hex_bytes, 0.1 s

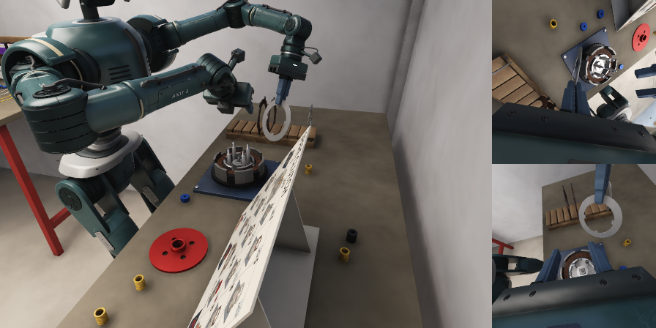R -27 314 806, 23 66 72, 95 0 -31, 52. L 94 335 910, -25 91 -32, -80 -38 -47, 2. Base. Camera 531, -2 52 85, 100 3 0

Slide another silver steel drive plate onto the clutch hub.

8008008008008008008767B792A805772897672FF1800800800
